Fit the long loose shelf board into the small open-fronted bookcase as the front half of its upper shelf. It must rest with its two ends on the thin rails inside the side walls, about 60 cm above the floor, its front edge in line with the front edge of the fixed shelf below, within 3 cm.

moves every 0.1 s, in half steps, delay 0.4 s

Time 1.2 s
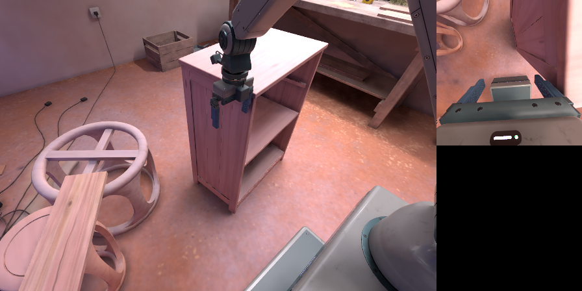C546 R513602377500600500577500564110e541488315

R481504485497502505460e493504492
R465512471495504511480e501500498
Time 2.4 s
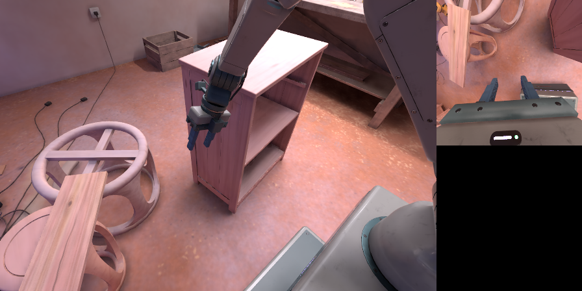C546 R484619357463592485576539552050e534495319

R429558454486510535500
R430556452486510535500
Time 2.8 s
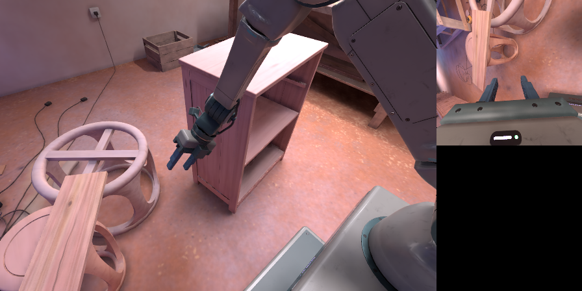C546 R469632346440577478566563541050e532507332

R429556454483510536500
R429554454483510536500
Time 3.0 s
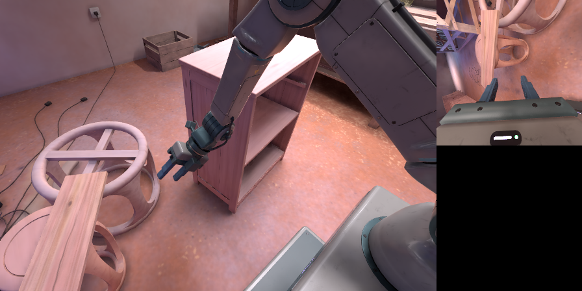C546 R461638341430568477559573535050e530516337

R431556455484510535500
R432556456486510535500
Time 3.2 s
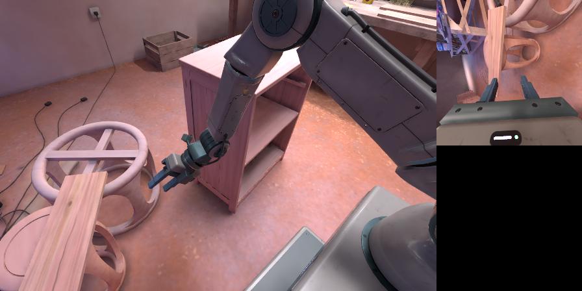C546 R453644336422557476551581528050e526527341

R432556456486510535500
R432554456484510535500
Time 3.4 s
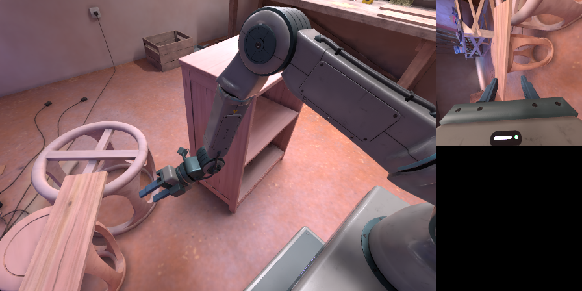C546 R445650331414545475541589521050e523540342

R436552457485510533500
R442546462487510529500
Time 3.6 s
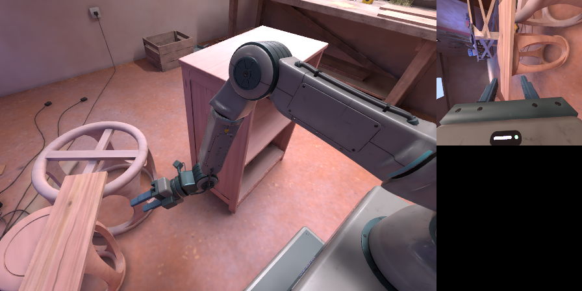C546 R438656327408533477530594515050e520553343

R451536468489508524500
R464522479492504516500
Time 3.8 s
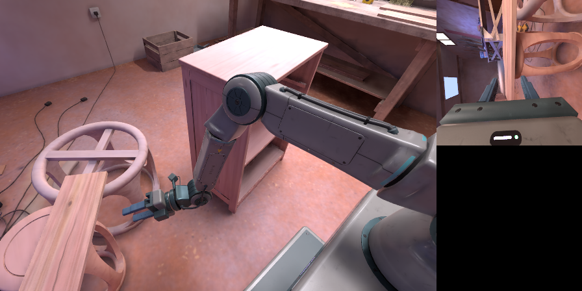C546 R430662322404520478518598509050e517568340

R476512489496502509500
R487504494
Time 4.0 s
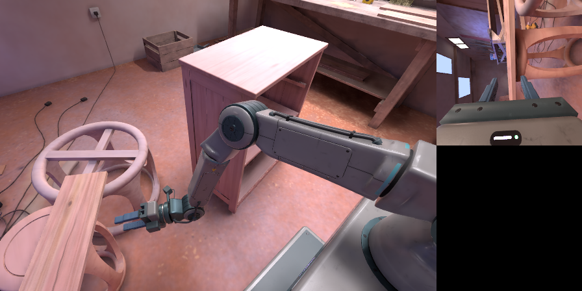C546 R424667318402508481508600504050e516582336

R496500498
hold
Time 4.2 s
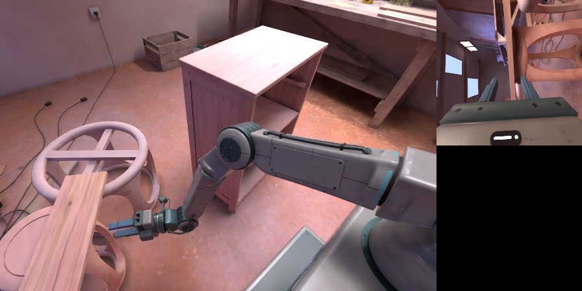C546 R420670315402502482502600501050e516590332

hold
R493502497500500500482
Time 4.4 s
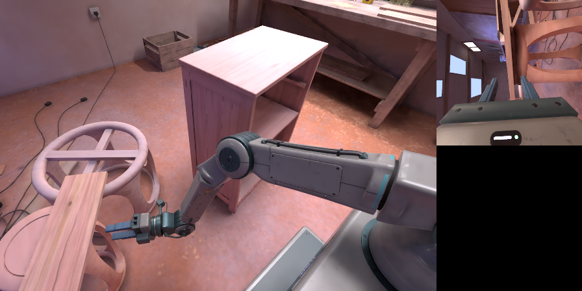C546 R418671315401500483500600500050e516592330

R483502494
R469502490
R457502489
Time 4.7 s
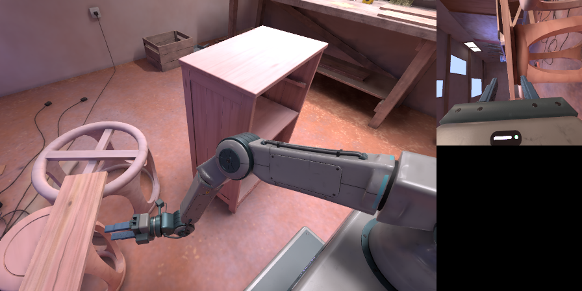C546 R418670315401500483500600500050e516592330

R450502490
R451500491
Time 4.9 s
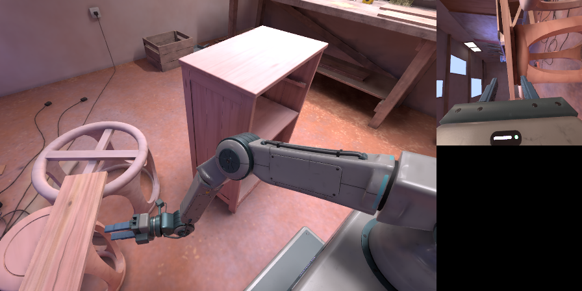C546 R417671314401500483500600500035e515593329

R458498492
R466500493
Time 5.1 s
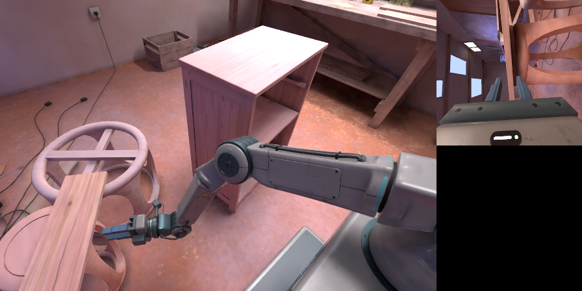C546 R413671313401500483500600500032e514595326

R476500495
R484500497
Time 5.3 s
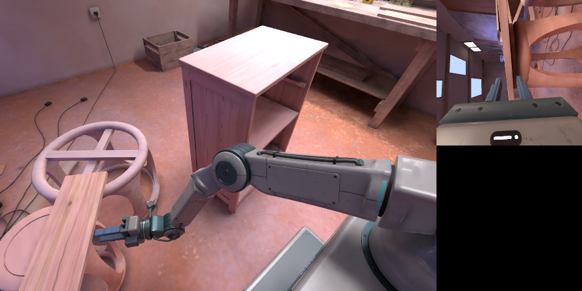C546 R407671312402500483500600500032e513598322

R492500498
hold
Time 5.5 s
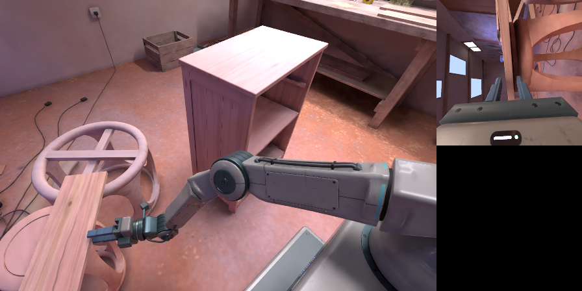C546 R403671311402500483500600500032e512600318

hold
R500500500500500500468
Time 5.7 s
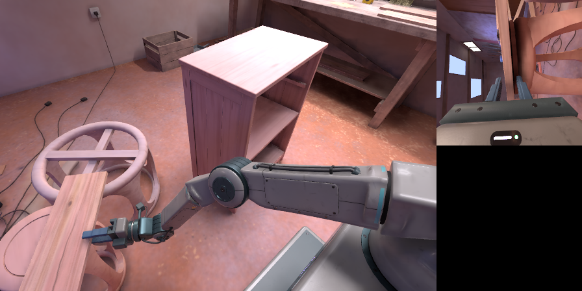C546 R401671311402500483500600500032e512602317

hold
hold
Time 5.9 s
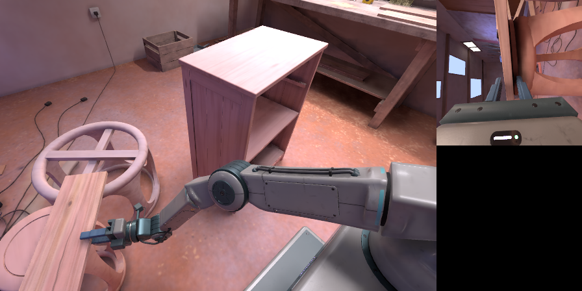C546 R400671311401500483500600500032e512602316

hold
hold
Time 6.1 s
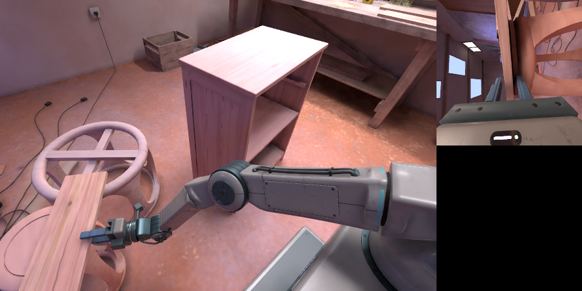C546 R400671311401500483500600500032e512602316

hold
R500490500
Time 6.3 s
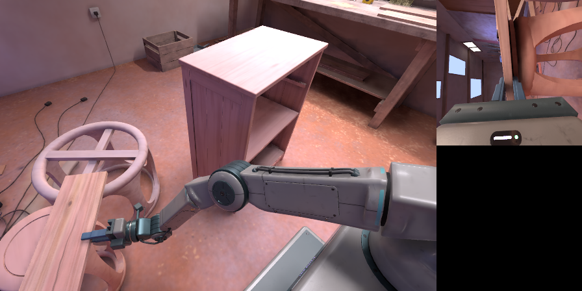C546 R400671311401500483500600500016e512602316

R500480500
R500460500
R499446502
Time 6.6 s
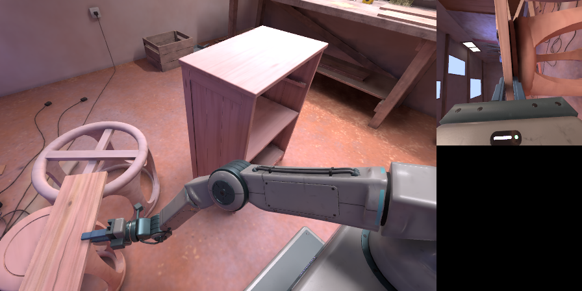C546 R400671311401500483500600500016e512602316

R497450501
R500466500e493476506
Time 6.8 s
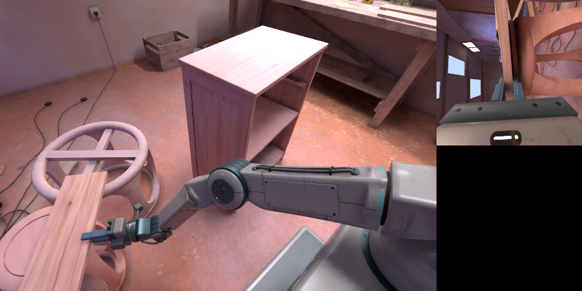C546 R400671311401502483502600500016e511599318

R500480500
hold
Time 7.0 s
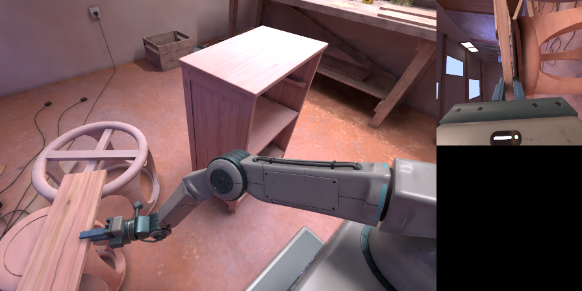C546 R400665311401502483502600500016e510593321

R500494500
R501494498499500506500
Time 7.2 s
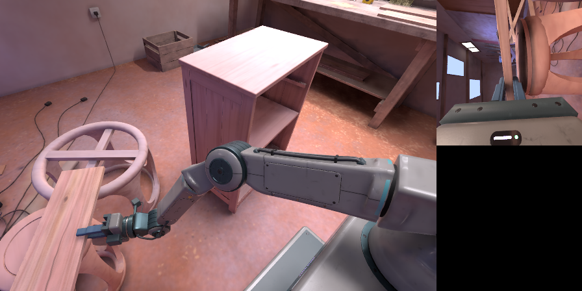C546 R400662311401502483502600500016e510590322

hold
hold
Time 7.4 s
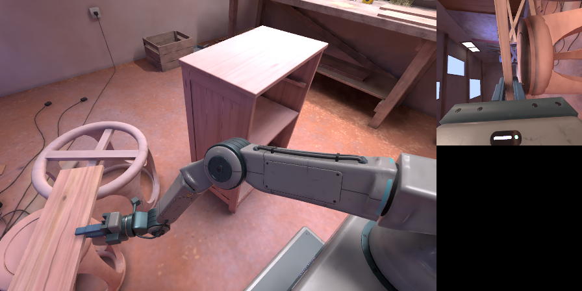C546 R400661311402502483502600500016e509589322

hold
R500494500499500506500
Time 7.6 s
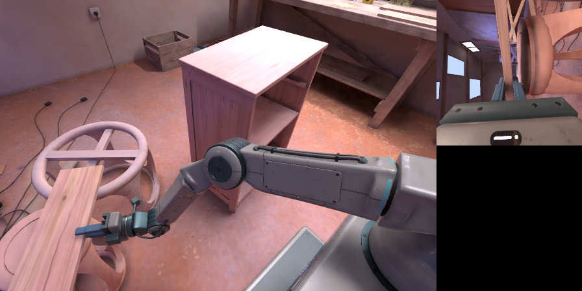C546 R400661311402501483501600500016e509589322

R504492502
R509486504
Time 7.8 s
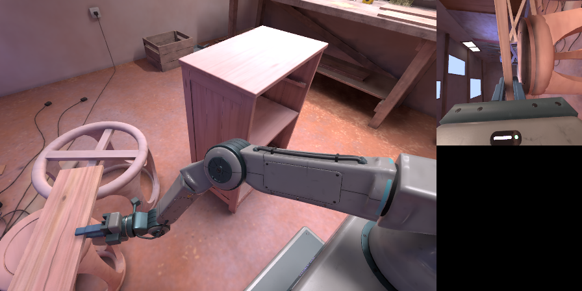C546 R400661311402501483501600500016e509589322

R520472509500502504500
R534458511
R549442518500502504500
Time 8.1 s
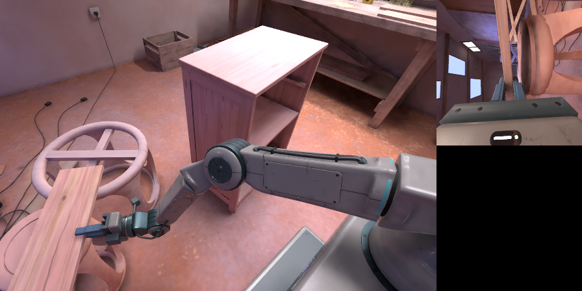C546 R400661311402500483500600500016e510590322

R562430524500504504500
R570422525500504504500
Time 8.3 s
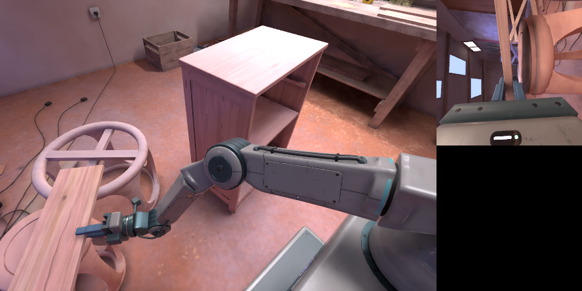C546 R401660311401500483500600500016e510587325

R574418525500502504500
R576416526501502503500
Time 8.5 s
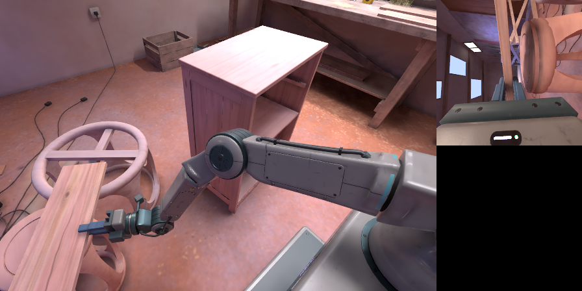C546 R406656313401500484500600501016e511579330

R574416525501504503500
R573416523502504505500
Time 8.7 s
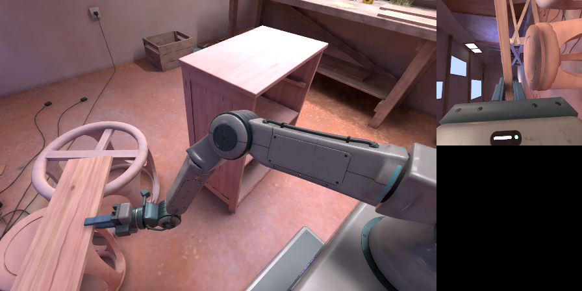C546 R413648316401501486500600501016e514569336

R573414523502502505500
R575414524500502504500
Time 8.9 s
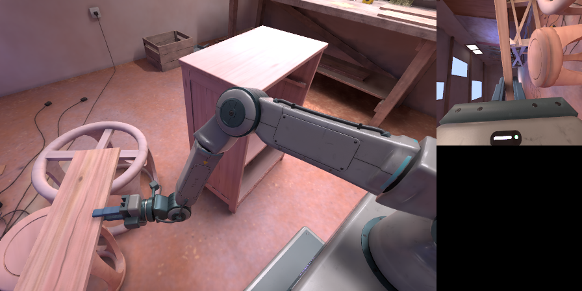C546 R421640318401501487501600502016e518559342

R575414524500504504500
R575416524503504503500
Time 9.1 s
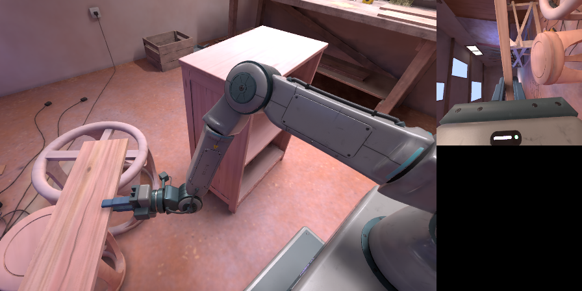C546 R429631321401502489501600502016e523549345

R574416525503504503500
R576416526502504505500
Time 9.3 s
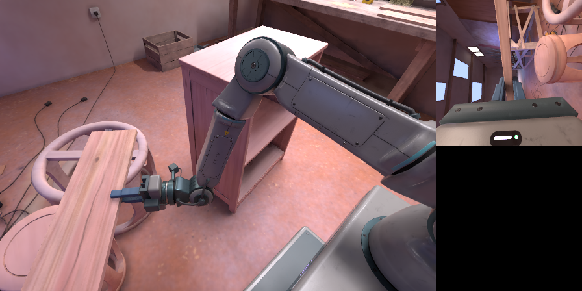C546 R437623323401502490501600503016e528539348

R577418529502504505500
R579422530
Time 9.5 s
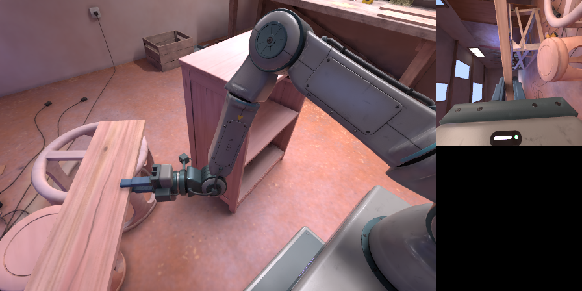C546 R445614326400502492502600503016e534529349

R580424532502504505500
R583428534503506503500
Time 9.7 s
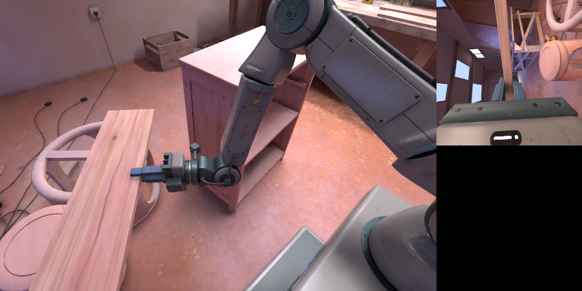C546 R453605329400502494502600504016e541520349

R584432537503506503500
R588438538503506503500
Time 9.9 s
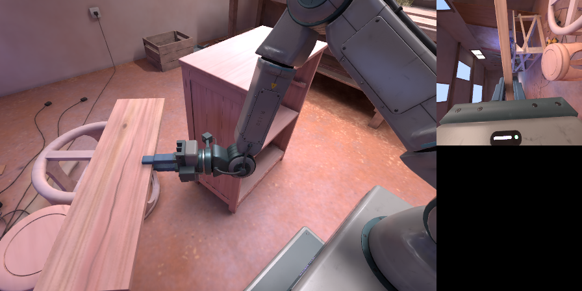C546 R462597332400502495502600505016e549511348

R591442542502506505500
R595448542502508505500
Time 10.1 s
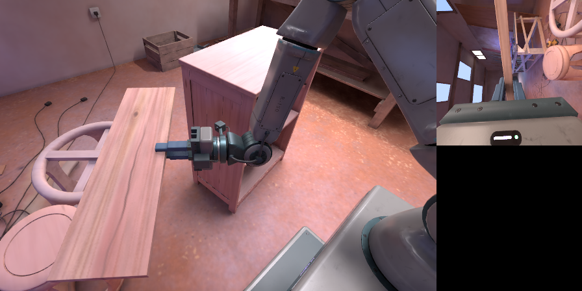C546 R471590335400502497502600506016e556502345

R596454544503510503500
R597460543503510503500
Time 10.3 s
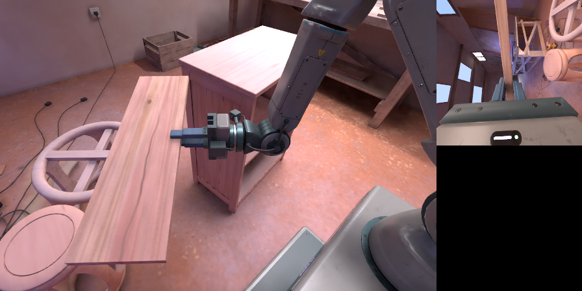C546 R480583339400502498502600506016e564495342

R599466543503510503500
R603474545503514503500
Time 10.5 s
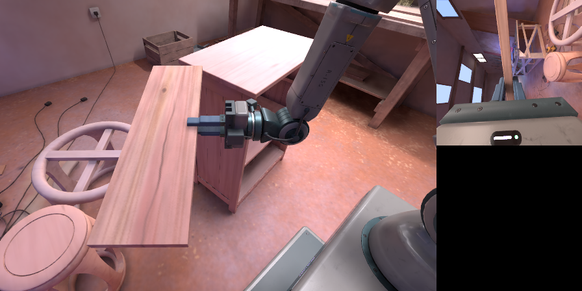C546 R490577343400502500502600507016e572489338

R605478544503516503500
R607484540503516503500
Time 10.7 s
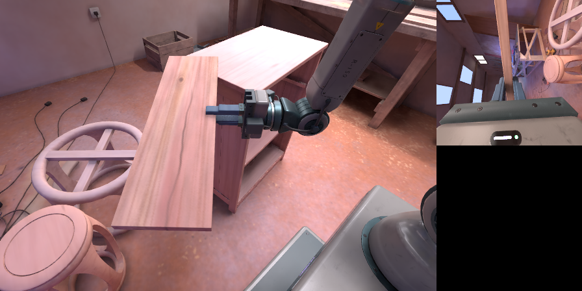C546 R500573348400503504503600508016e578485334

R608488539503516503500e554492488
R610494539503518503500e554496492
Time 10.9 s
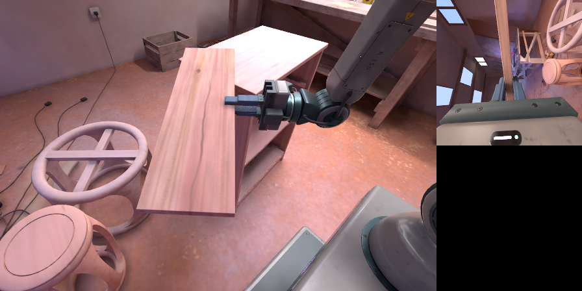C546 R511570352400503507503600509016e584482331

R610500538505520504500e552504502
R610506538505520504500e550508510
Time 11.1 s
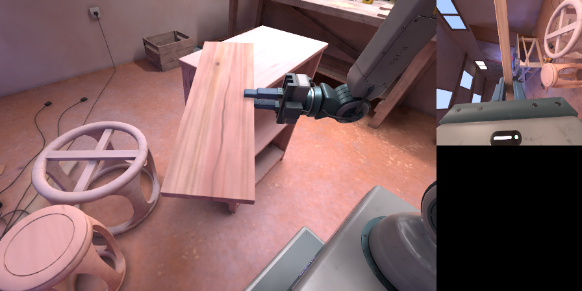C546 R523568357401503513504599510016e589481329

R611510536503522503500e551512513
R611514536504522502500e551516514
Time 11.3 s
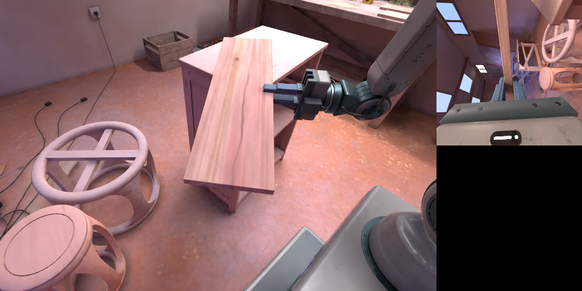C546 R534567360402503518505599510016e595480327

R609520535505524503500e554520521
R606528538505524503500
